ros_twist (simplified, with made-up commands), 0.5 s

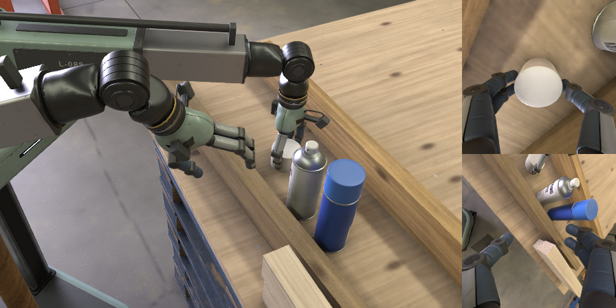R 546 180 243, 34 42 -84, 82 30 48, 82, tips 0 -50 146, 12 49 147, -12 49 147. L 563 458 36, 0 0 -100, 0 -100 0, 62, tips 0 40 146, 12 -40 147, -12 -40 147. Camera 813 -320 833, -32 63 -71, 89 46 1

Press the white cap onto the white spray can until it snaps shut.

right_twist: {linear: {x: 0.000, y: 0.000, z: 0.000}, angular: {x: 0.00, y: 0.00, z: 0.00}}
right_gripper: {position: 0.082}
right_thumb: {thumb_x: 0.000, thumb_y: 0.000, thumb_z: 0.000}
right_index: {index_x: 0.000, index_y: 0.000, index_z: 0.000}
right_middle: {middle_x: 0.000, middle_y: 0.000, middle_z: 0.000}
left_twist: {linear: {x: 0.000, y: 0.000, z: -0.001}, angular: {x: 0.00, y: 0.00, z: 0.00}}
left_gripper: {position: 0.040}
left_thumb: {thumb_x: 0.000, thumb_y: -0.035, thumb_z: -0.006}
left_index: {index_x: 0.000, index_y: 0.029, index_z: -0.005}
left_middle: {middle_x: 0.000, middle_y: 0.028, middle_z: -0.005}
